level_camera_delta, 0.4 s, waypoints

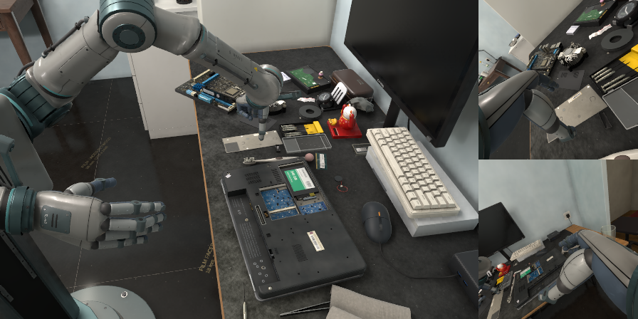R -172 421 377, 52 48 71, 82 -6 -57, 93, tips 15 -10 122, 21 103 119, 4 105 123, -13 105 119, -28 101 98. L 42 630 837, -1 100 0, 22 0 -98, 89, tips 15 4 123, 23 -99 121, 7 -101 123, -8 -31 78, -18 -33 70. Camera 691, -1 67 74, 100 1 0

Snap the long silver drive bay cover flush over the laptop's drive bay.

R500501500 L504533501501501500479t500490500i500507502m500509501r500500500l500500501
